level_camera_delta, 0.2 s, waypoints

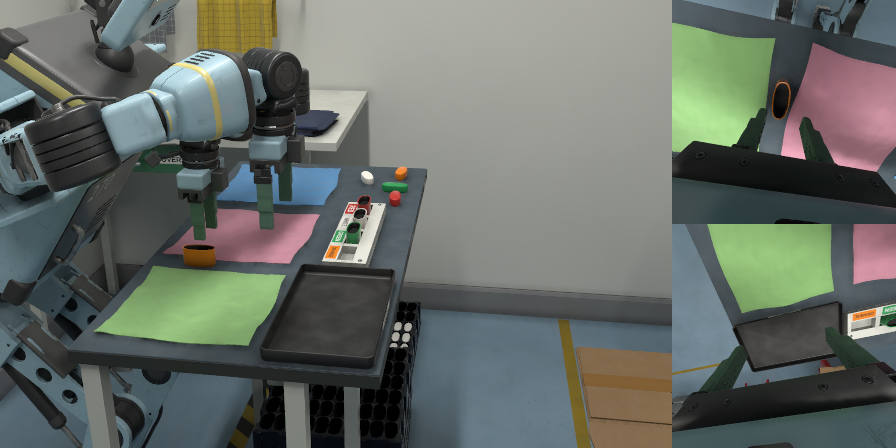R -99 454 1186, 0 100 0, 18 0 98, 110. L -247 568 1384, 0 100 0, 23 0 97, 46. Base. Camera 642, -1 38 93, 100 2 0

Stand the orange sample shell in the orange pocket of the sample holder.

R500500500 L488500498500492500500 B500500500
